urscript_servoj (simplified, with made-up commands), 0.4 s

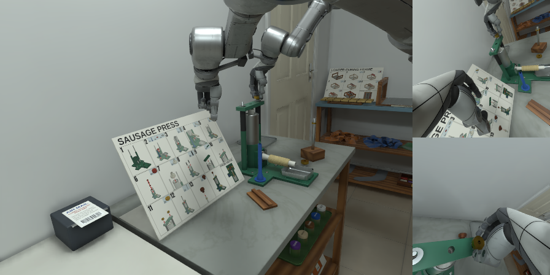R joints 118 37 -113 112 81 -76 134, 645 -57 1034, 0 -1 -100, 79 -61 1, 29, tips 15 26 134, 26 71 136, 7 71 135, -11 47 60. L joints 95 89 -98 123 97 -36 6, 592 303 1023, 0 -1 -100, -71 71 0, 19, tips 16 -26 122, 17 -75 124, 7 -47 80, -11 -44 71. Torso joints 693. Base. Camera 108 899 1202, 63 -72 -30, -77 -64 -7
right: servoj([2.0650, 0.6519, -1.9650, 1.9597, 1.4126, -1.3324, 2.3417])
right: rq_move(184)
right: set_thumb([0.015, 0.026, 0.134])
right: set_index([0.026, 0.071, 0.136])
right: set_middle([0.007, 0.071, 0.135])
right: set_ring([-0.011, 0.047, 0.060])
left: servoj([1.6550, 1.5507, -1.7116, 2.1436, 1.6871, -0.6267, 0.1114])
left: rq_move(208)
left: set_thumb([0.016, -0.026, 0.122])
left: set_index([0.017, -0.075, 0.124])
left: set_middle([0.007, -0.047, 0.080])
left: set_ring([-0.011, -0.044, 0.071])
set_torso([0.693])
set_base([0.000, 0.000, 0.0000])

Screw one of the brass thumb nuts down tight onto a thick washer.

right: servoj([1.9910, 0.9022, -2.0104, 2.0900, 1.0165, -0.8049, 1.6493])
right: rq_move(162)
right: set_thumb([0.014, 0.024, 0.134])
right: set_index([0.026, 0.078, 0.136])
right: set_middle([0.007, 0.078, 0.135])
right: set_ring([-0.011, 0.044, 0.069])
left: servoj([1.6542, 1.5515, -1.7115, 2.1420, 1.6896, -0.6265, 0.1076])
left: rq_move(206)
set_base([0.000, 0.000, 0.0004])
